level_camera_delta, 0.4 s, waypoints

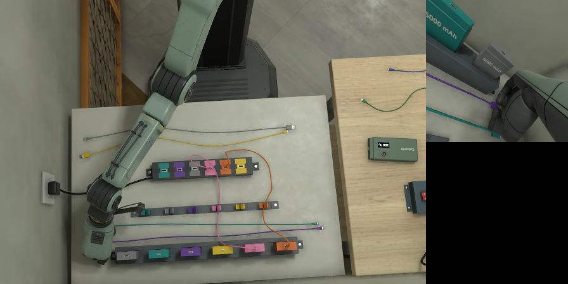R -315 1420 -15, -17 98 3, -19 0 -98, 1, tips 22 41 128, 24 70 129, 8 52 83, -13 49 74. Base. Camera 2269, 0 98 20, 100 0 0

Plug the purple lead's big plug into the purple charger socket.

R501490504501500500499t501503500i500496499m500500500r500500500 B500500500
